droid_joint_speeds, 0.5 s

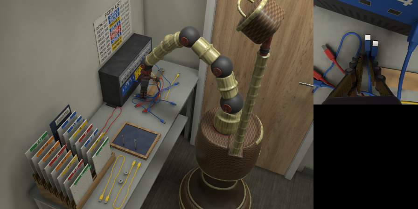R joints 23 24 28 90 5 32 -35, 600 -226 825, 11 1 -99, 13 -99 1, 14. Torso joints 166. Camera 166 1292 2308, 16 -69 -71, -98 -22 0

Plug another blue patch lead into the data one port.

[0.00, 0.00, 0.00, 0.00, 0.00, 0.00, 0.00, 0.89, 0.000]
